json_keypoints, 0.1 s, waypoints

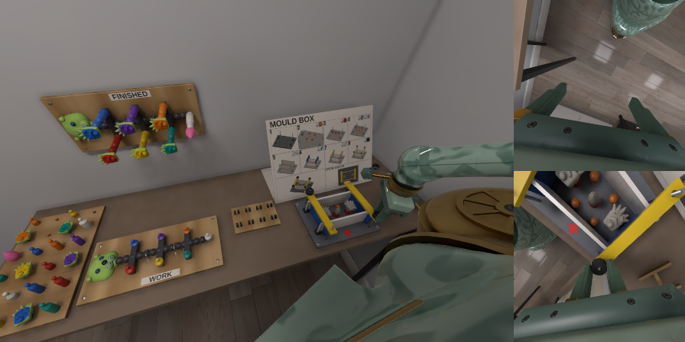R 174 -535 89, 0 -1 -100, 58 -81 1, 26. L 252 436 130, 2 -2 -100, -99 13 -2, 110. Base. Head -36 44. Camera 131 -48 582, 58 -42 -70, -59 -81 0
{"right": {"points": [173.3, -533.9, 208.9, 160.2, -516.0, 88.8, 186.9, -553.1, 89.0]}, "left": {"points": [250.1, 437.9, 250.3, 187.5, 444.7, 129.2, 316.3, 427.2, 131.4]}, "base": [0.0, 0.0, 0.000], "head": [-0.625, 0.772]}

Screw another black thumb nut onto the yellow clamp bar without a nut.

{"right": {"points": [173.2, -534.5, 208.6, 157.4, -512.0, 88.5, 190.4, -556.9, 88.7]}, "left": {"points": [250.2, 437.0, 250.2, 187.6, 445.3, 129.2, 316.2, 426.4, 131.1]}, "base": [0.5, -0.1, 0.000]}
